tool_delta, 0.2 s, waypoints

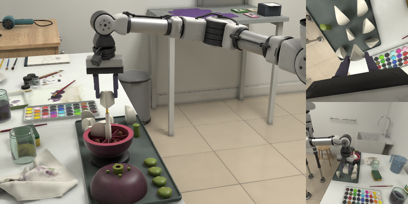R -149 463 1243, 0 100 0, -100 0 -5, 45. Camera 568, 0 37 93, 100 1 0

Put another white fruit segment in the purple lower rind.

R524496450500500539496
